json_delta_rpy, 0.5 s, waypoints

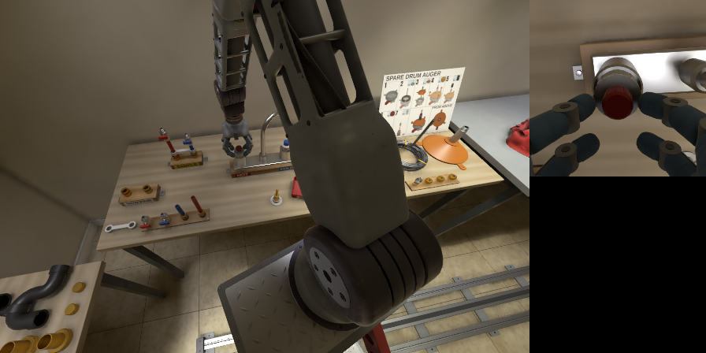R 737 -9 145, 0 0 -100, -33 -94 0, 33, tips 18 -25 146, 18 24 146, -18 23 147, -18 -24 146. Base. Head -28 54. Camera 199 156 721, 53 -27 -81, -46 -89 0

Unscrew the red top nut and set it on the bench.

{"arm": {"position": {"x": 2.5, "y": 5.3, "z": -0.1}, "rotation": {"roll": 0.0, "pitch": 0.1, "yaw": -20.4}, "thumb": {"thumb_x": 0.0, "thumb_y": -0.3, "thumb_z": 0.0}, "index": {"index_x": 0.0, "index_y": -0.6, "index_z": -0.1}, "middle": {"middle_x": 0.0, "middle_y": 0.3, "middle_z": 0.1}, "ring": {"ring_x": 0.0, "ring_y": 0.3, "ring_z": -0.5}}, "base": {"forward": 0.0, "left": -0.3, "turn_left": 0.0}, "head": {"pan": -0.1, "tilt": 0.0}}
